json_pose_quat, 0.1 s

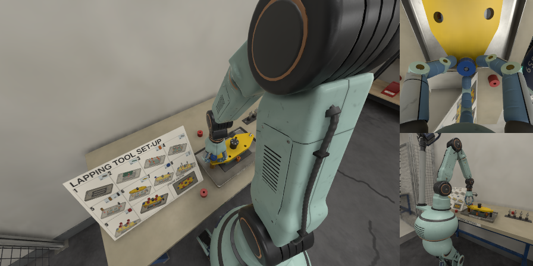R 284 -85 101, 1 0 -100, -84 55 -1, 38, tips 0 -27 146, 24 13 147, -23 14 146. Base. Camera 35 166 694, 53 -37 -77, -57 -82 0
{"arm": {"position": [0.284, -0.085, 0.101], "rotation": [0.002, -0.475, 0.880, -0.002], "gripper": 0.038, "thumb": [0.000, -0.027, 0.146], "index": [0.024, 0.013, 0.147], "middle": [-0.023, 0.014, 0.146]}, "base": [0.000, 0.000, 0.000]}

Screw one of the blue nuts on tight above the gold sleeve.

{"arm": {"position": [0.284, -0.086, 0.101], "rotation": [0.002, -0.474, 0.881, -0.002], "gripper": 0.037, "thumb": [0.000, -0.025, 0.146], "index": [0.022, 0.012, 0.147], "middle": [-0.021, 0.012, 0.146]}}
